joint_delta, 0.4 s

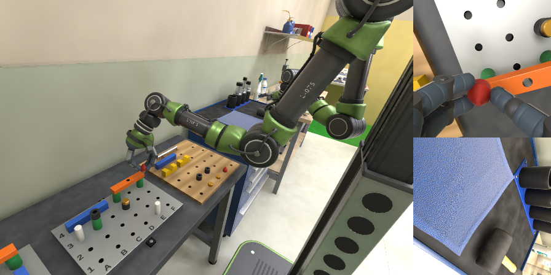R joints 31 -20 137 0 -108 -1, 382 -395 1094, 65 -37 -67, 58 -34 74, 126, tips 0 -75 146, 12 74 147, -12 74 147. L joints 9 12 89 -32 -80 -122, 560 348 984, -1 -3 -100, 39 92 -4, 13, tips 0 15 145, 12 -15 146, -12 -14 146. Torso joints 802. Base. Camera 80 728 1439, 45 -76 -47, -82 -56 11

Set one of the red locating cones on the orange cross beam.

R501499501500500499500t500500500i500500500m500500500 L546563411480506544487t500492497i500507498m500507498 B500500500
